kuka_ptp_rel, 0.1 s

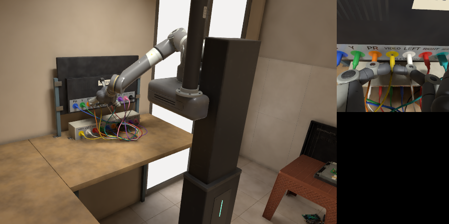R joints 38 82 54 115 39 -72 45, 710 84 183, 79 -2 -61, -2 -100 0, 4, tips 0 -17 157, 30 124 158, 0 10 156, -30 123 158. Torso joints 975. Base. Camera -624 775 675, 69 -65 -33, -66 -74 8

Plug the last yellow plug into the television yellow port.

PTP_REL {A1 0.19, A2 -0.01, A3 -0.09, A4 0.68, A5 -0.07, A6 -0.59, A7 0.44}
GRIP(19.9)
SET_thumb({thumb_x 0.0, thumb_y -1.0, thumb_z 0.3})
SET_middle({middle_x 0.0, middle_y 1.5, middle_z 0.9})
